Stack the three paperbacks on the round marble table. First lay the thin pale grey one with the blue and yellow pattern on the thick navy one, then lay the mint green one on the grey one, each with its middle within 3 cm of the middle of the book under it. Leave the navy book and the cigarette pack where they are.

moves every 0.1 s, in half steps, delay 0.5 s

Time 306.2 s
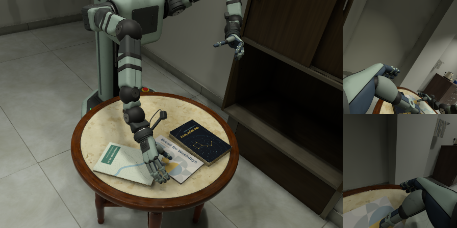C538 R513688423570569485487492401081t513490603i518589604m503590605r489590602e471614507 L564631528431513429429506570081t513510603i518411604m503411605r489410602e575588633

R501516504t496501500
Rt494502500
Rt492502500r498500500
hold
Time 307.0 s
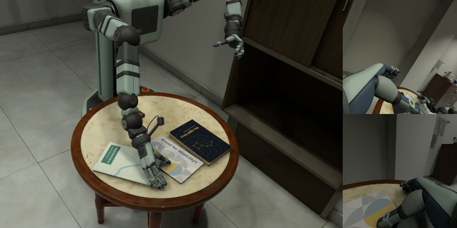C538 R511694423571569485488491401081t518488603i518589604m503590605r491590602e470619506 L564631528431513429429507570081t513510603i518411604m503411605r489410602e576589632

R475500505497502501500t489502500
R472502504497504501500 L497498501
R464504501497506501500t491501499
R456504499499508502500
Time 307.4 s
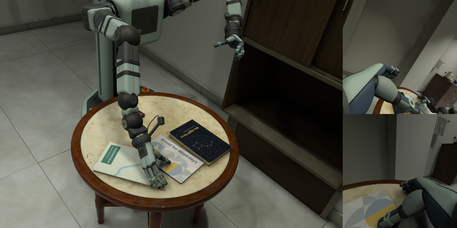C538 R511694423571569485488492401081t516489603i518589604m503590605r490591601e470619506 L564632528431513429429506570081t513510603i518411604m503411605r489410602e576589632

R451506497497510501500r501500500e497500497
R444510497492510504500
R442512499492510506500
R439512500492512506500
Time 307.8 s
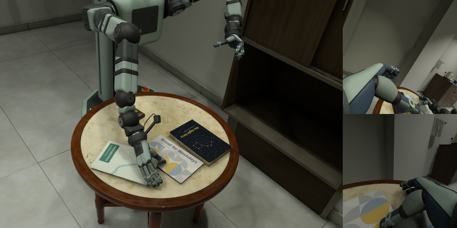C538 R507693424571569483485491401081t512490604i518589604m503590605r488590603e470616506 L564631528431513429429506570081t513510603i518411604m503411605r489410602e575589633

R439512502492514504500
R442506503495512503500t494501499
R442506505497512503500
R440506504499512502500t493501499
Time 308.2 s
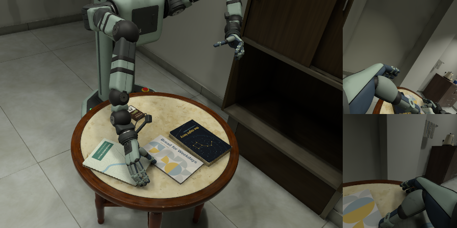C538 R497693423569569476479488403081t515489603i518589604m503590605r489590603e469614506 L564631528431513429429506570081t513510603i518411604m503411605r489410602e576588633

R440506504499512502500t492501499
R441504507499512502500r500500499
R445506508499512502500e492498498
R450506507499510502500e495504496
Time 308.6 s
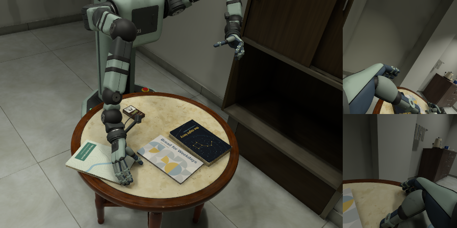C538 R485694423565569468470484406081t512490603i518589604m503590605r490590603e467613505 L564631528431513429429506570081t513510603i518411604m503411605r489410602e576588632

R458504506499508502500t492502499r499501500
R469504505499506502500t493503499
R482502503t495503500
R496498499t495503500
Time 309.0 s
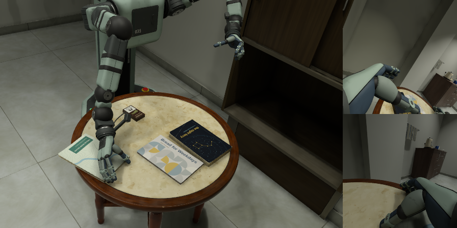C538 R474694423562569462462484409081t512489603i518589604m503590605r490590602e463610504 L564631528431513429429506570081t513510603i518411604m503411605r489410602e576588633

R504496495t500502500
R509492492t499502500 L497498501
R508492494t502501500
R505494497t501499501
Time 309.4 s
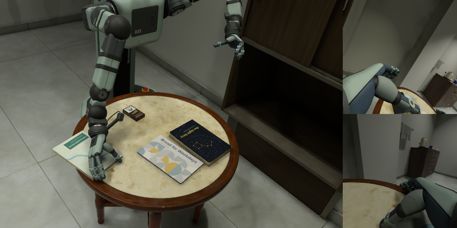C538 R467695424559569459457484411081t513490602i518589604m503590605r490591602e462609503 L564631528431513429429506570081t513510603i518411604m503411605r489410602e576589633

Rt502498501
hold
Rt500499500
hold
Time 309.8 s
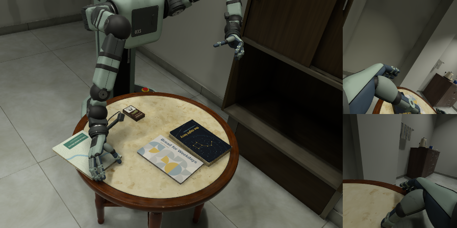C538 R468694423559570459457484411081t511492602i518589604m503590605r489591602e462609504 L564631528431513429429506570081t513510603i518411604m503411605r489410602e575588633

R499498502
R499496502
R499496502
hold
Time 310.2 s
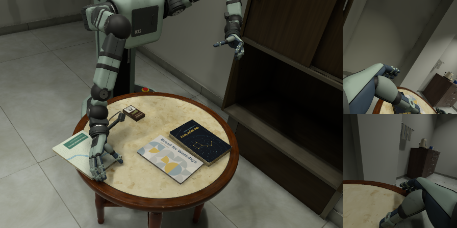C538 R468693423559570459457484411081t513490603i518589604m503590605r489591602e462609504 L564631528431513429429506570081t513510603i518411604m503411605r489410602e575588633

hold
R508484500
R522470503499502497500
R546462502
R566462502497502497500
R588466500495504494500
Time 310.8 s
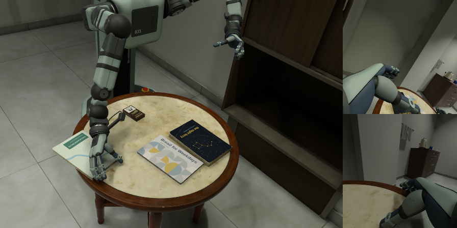C538 R468693423559570459457484411081t512490603i518589604m503590605r489591602e462609504 L564631528431513429429506570081t513510603i518411604m503411605r489410602e575588633

R598474501496504492500e540502525
R602476501495504494500
R604478501495504494500
R604478501495504494500
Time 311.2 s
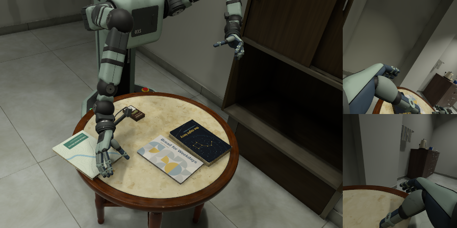C538 R475687423559569458456484412081t512490603i518589604m503590605r489591602e464605506 L564631528431513429429506570081t513510603i518411604m503411605r489410602e575588633

R604478501495504494500
R604476501495504494500
R602478501495504494500
R598478501494504494500
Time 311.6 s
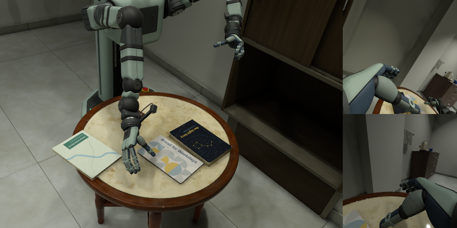C538 R497681422561565454453483414081t512490603i518589604m503590605r489591602e472604511 L564631528431513429429506570081t513510603i518411604m503411605r489410602e575588633

R592480501495504494500
R573482500497504495500
R552486500497504495500
R527492502
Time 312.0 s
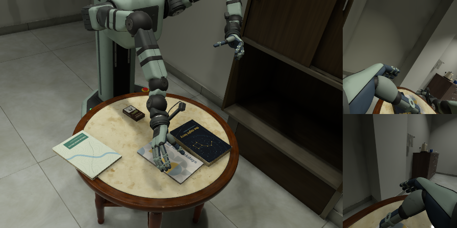C538 R520677422562561450449482416081t512490603i518589604m503590605r489591602e479609515 L564631528431513429429506570081t513510603i518411604m503411605r489410602e575588633

R508496502498500499500
hold
hold
hold
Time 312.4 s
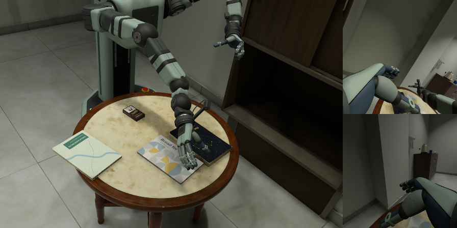C538 R539673422563557447446482418081t512490603i518589604m503590605r489591602e485620518 L564631528431513429429506570081t513510603i518411604m503411605r489410602e575588633

hold
R496498501
R493498502
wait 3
R497504501 L498504499
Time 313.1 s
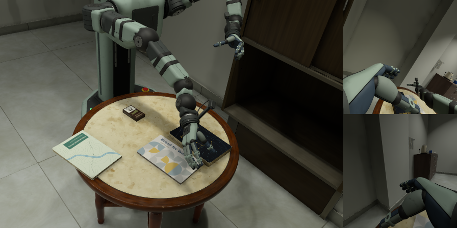C538 R541672422563556446446481418081t512490603i518589604m503590605r489591602e486624519 L564631528431513429429506570081t513510603i518411604m503411605r489410602e575588633

R497516501e501526503 L498516499e501520496
R497532501e501542503 L498532499e501536498
R497546501e500552500 L499544502e501546496
R498548499e499556497 L497548501e504548493
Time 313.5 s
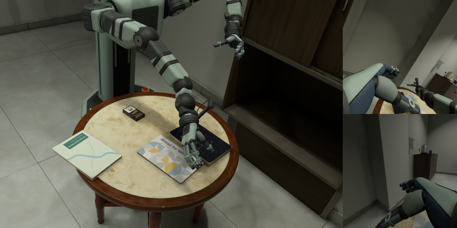C538 R541672422563556446446481418081t512490603i518589604m503590605r489591602e486624519 L564631528431513429429506570081t513510603i518411604m503411605r489410602e575588633

R497546501e499554497 L497546501e504546493
R497538501e500544500 L497536501e501540496
R497522501e500532500 L497524501e496532501
R497506501e500516500 Le496518501
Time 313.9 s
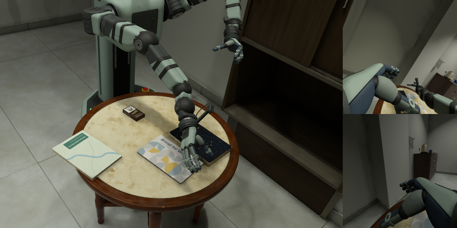C538 R541678422563556446446481418081t512490603i518589604m503590605r489591602e486628519 L564637528431513429429506570081t513510603i518411604m503411605r489410602e576593633

hold
hold
hold
L500500500
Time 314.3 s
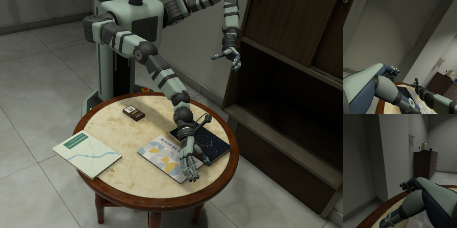C538 R541687422563556446446481418081t512490603i518589604m503590605r489591602e486638519 L564646528431513429429506570081t513510603i518411604m503411605r489410602e576602632

R497504501
R496516501500498500500
R496526501
R493532502500498500500
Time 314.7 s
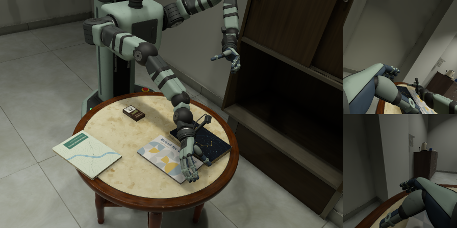C538 R541687422563556446446481418081t512490603i518589604m503590605r489591602e486639519 L564647528431513429429506570081t513510603i518411604m503411605r489410602e575604633

R492528506
R486516510
R483506516
R479502519501498503500
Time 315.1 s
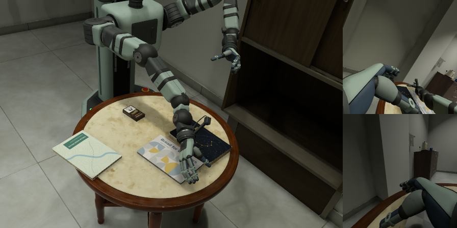C538 R540690422563556446446481418081t512490603i518589604m503590605r489591602e486640519 L564647528431513429429506570081t513510603i518411604m503411605r489410602e575604633

R477500520505498504500
R474502521505498506500t496499500r500499500
R471500525505498506500
R466500527506498508500t495499499r500499501
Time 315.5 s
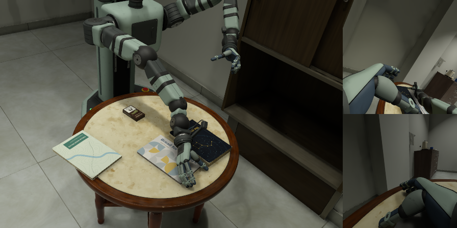C538 R539695423563556447447481417081t515490603i518589604m503590605r489591602e486642519 L564647528431513429429506570081t513510603i518411604m503411605r489410602e575604633

R463500530508498509500
R458502533508496509500t494499499
R456502534507496511500
R453502536509496511500t493499499e495458515
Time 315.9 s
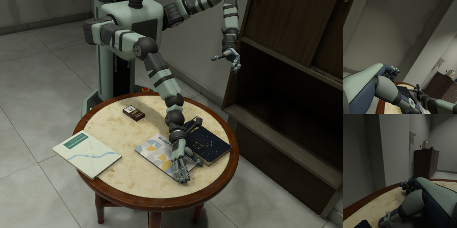C538 R534695427562559449449482416081t516490604i518589604m503590605r490590602e486634519 L564647528431513429429506570081t513510603i518411604m503411605r489410602e575604633

R453502536509496511500
R453502536509498511500r500500499
R454502534509496511500t493499499
R452502533507496513500t493499499
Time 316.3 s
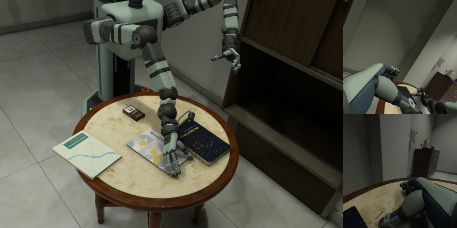C538 R526695434560565453451483414081t515490603i518589604m503590605r490590603e485623521 L564647528431513429429506570081t513510603i518411604m503411605r489410602e575604633

R450502533507496513500t492499498
R451502535508496513500
R451504535509496511500t492501499
R450504533507496511500
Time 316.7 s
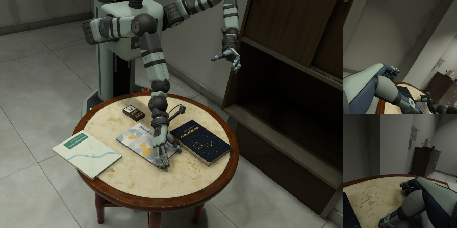C538 R516695442556572459454486412081t514490603i518589604m503590605r490589602e483614524 L564647528431513429429506570081t513510603i518411604m503411605r489410602e575604633

R450504533507496513500t495502500
R450502533507496513500t493503499
R450502533507496513500t494502499
R451502531507496513500t493502499
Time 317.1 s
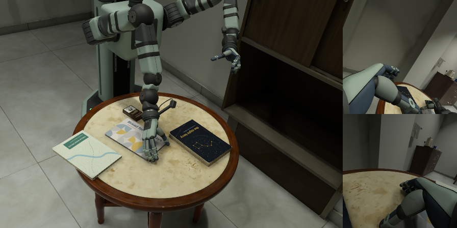C538 R506695449550579465457487410081t512489602i518589604m503590605r490590602e480606527 L564647528431513429429506570081t513510603i518411604m503411605r489410602e575604633

R449504530507498513500t498501500
R449504530507498513500t499501500e491484508
R449502530507496513500t501501500e491484508
R451502529507496513500t498501500e487484507
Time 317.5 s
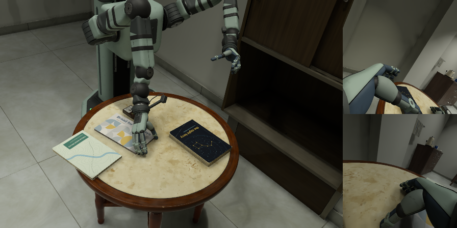C538 R495695457545584471461489409081t511490602i518589604m503590605r490590602e477600529 L564647528431513429429506570081t513510603i518411604m503411605r489410602e575604633

R452502527507496511500e484486503
R456502526507496511500r499500501e485488502
R459500523505498510500t499501500
R465500518504498508500t497501500
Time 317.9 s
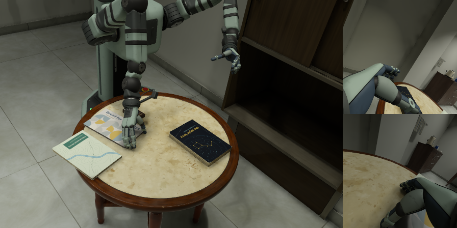C538 R485696464538589476463491408081t513491602i518589604m503590605r490590602e474595531 L564647528431513429429506570081t513510603i518411604m503411605r489410602e575604633

R472502516505498506500t498501500
R477502514503498505500t499501500
R482500509t501500500
R495498503501500503500t498501499
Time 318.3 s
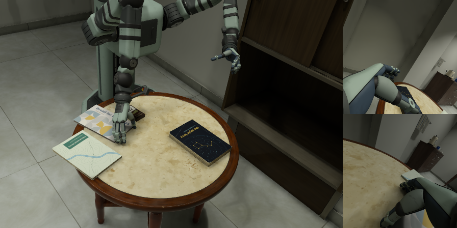C538 R475696470531593482466493406081t513491603i518589604m503590605r490591602e470592532 L564647528431513429429506570081t513510603i518411604m503411605r489410602e575604633

R506494495t498501500r499498500
R511490491t499501500r499498500
R511490493t502498501r500500499
Rt502497501r500501500
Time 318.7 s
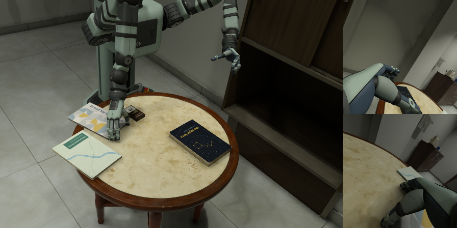C538 R470696473528595484468494405081t513492603i518589604m503590605r490591602e468590532 L564647528431513429429506570081t513510603i518411604m503411605r489410602e575604633

Rt501497501
R498498499t499498500
Rt500499500
R496492501501502498500t500503501i500498501m500497500r501497500
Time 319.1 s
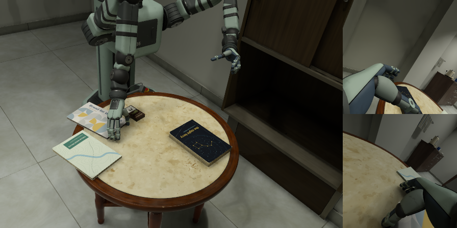C538 R471695472527595485468494405081t511493603i518589604m503590605r489589602e468589533 L564647528431513429429506570081t513510603i518411604m503411605r489410602e575604633

R489474501504504495500t500506501i500494501m500494500r501494500
R475458505510508488500t500510501i500491501m500491500r500491500
R455452511519514479500t500511500i500490500m500489500r500490500
R439460514526520470500t500511500i500490500m500489500r500489500
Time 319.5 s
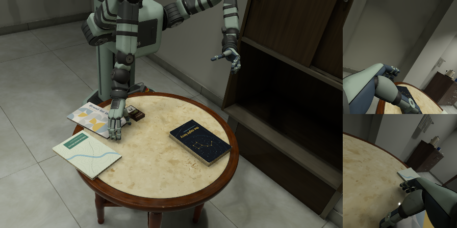C538 R471694472527595485468494405081t512490603i518589604m503590605r489590602e468589534 L564647528431513429429506570081t513510603i518411604m503411605r489410602e575604633

R429474518530524465500t500511500i500489500m500489500r500489500
R424486520532526464500t500511500i500489500m500489500r500489500e398482497
R424492522534526465500t500506500i500490500m500489500r500490500e431494499
R424494522535526463500t500505500i500496500m500495500r500495500e449500497
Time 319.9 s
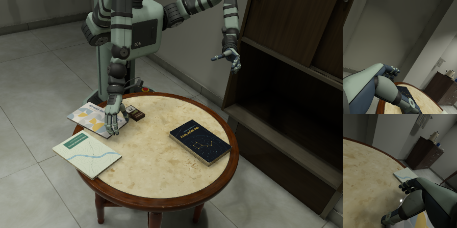C538 R468688473532594489463501407072t513497605i518581606m503583605r490583602e462584535 L564647528431513429429506570081t513510603i518411604m503411605r489410602e575604633

R424494522533528462500t500503500i500497500m500496500r500496500e456506488
R424494522532528464500t500503500i500498500e460510481
R424496522532526464500t500506499i500495499m500497499e461518471
R425498525533526462500t500499500i500499500m500499500e457526463
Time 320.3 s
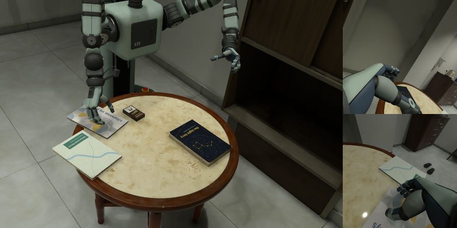C538 R454683478555584501452533419046t513510605i518568605m504569605r490569602e437576536 L564647528431513429429506570081t513510603i518411604m503411605r489410602e575604632

R425498525533526462500t500501500e452532460
R425502525533526462500e444540457
R427510525533528462500e435552454
R429524526533528462500e425568451
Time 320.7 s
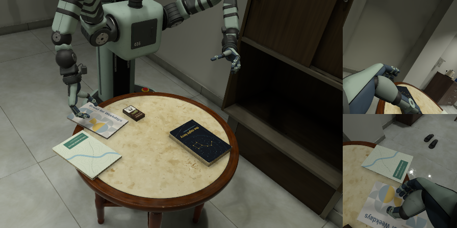C538 R439681483577564506451564441037t513514605i518564605m504564605r490564602e426577534 L564647528431513429429506570081t513510603i518411604m503411605r489410602e576604632

R431544527532526464500e414586452
R440560525530522465500e408592467
R460566519522518471500
R484560512514514481500
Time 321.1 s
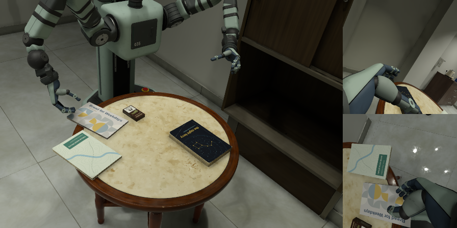C538 R423680488592538501464588469035t513515604i518563605m504563605r490564602e416584526 L564647528431513429429506570081t513510603i518411604m503411605r489410602e576604632

R503544505507508492500
R510526501
R506512502
R502502501500500500500
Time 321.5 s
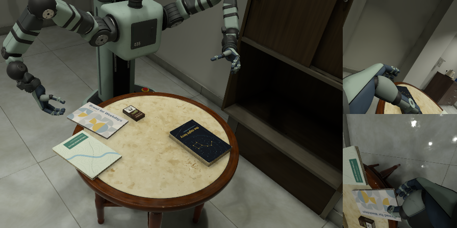C538 R410690492599514490486599496035t513515604i518563605m504563605r490564602e397601517 L564647527431513429429506570081t513510603i518411604m503411605r489410602e576604632

hold
hold
R501498503
Ri500499500m500499500r500498500
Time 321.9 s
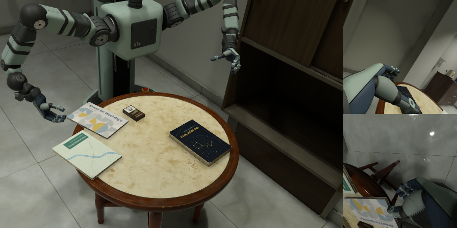C538 R410698493599508486492600501035t513515604i518563605m504563605r490564602e389611516 L564647528431513429429506570081t513510603i518411604m503411605r489410602e576604632

R511498499500498500500t500504500i500495500m500495500r500495500
R523498495t500505500r500494500
R533498494500498500500i500495500m500495500r500494500e521494488
R538498493500496500500t500504500i500494500m500495500r500494500e531496480
R538498493t500504500i500495500m500495500r500494500e528496484
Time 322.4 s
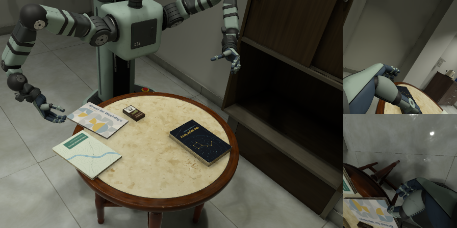C538 R410698493599508486492600501035t513515604i518563605m504563605r490564602e389611516 L564647528431513429429506570081t513510603i518411604m503411605r489410602e576604632

R535500494t500504500i500494500m500495500r500494500
R530498499t500504500i500494500m500495500r500494500
R525498500t500504500i500494500m500495500r500494500
R516498501t500505500i500494500m500495500r500494500
